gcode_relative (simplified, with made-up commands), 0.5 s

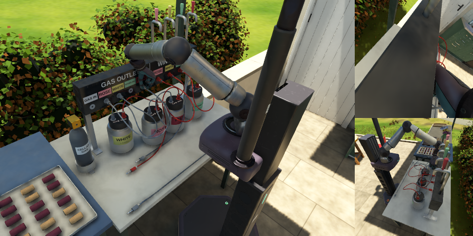R 620 74 305, 7 20 -98, -13 -97 -21, 10, tips 13 36 123, 24 62 125, 6 60 125, -10 43 56, -22 42 51. Base. Camera -287 766 993, 53 -57 -62, -70 -71 5

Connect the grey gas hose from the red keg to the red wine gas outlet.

G91 G1 X1.1 Y0.5 Z0.2 A0.0 B0.0 C0.0 S0.0
M100 (thumb) -0.9 -6.1 3.8
M100 (index) 0.2 2.8 1.5
M100 (middle) -0.1 3.8 1.4
M100 (ring) 0.1 -1.2 2.1
M100 (base) 0.3 0.0 0.0
